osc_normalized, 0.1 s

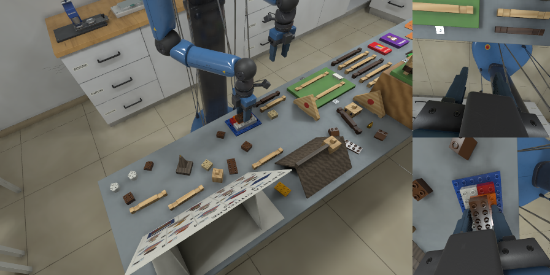R 321 -40 52, 1 0 -100, -100 -8 -1, 39. L 165 213 151, 0 0 -100, 0 -100 0, 50. Base. Camera 864 -355 750, -58 15 -80, 39 92 -11

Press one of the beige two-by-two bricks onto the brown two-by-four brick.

[0.003, 0.009, 0.055, 0.000, 0.000, 0.000, 0.03, 0.000, 0.000, 0.000, 0.000, 0.000, 0.000, -0.06, 0.000, 0.000, 0.000]
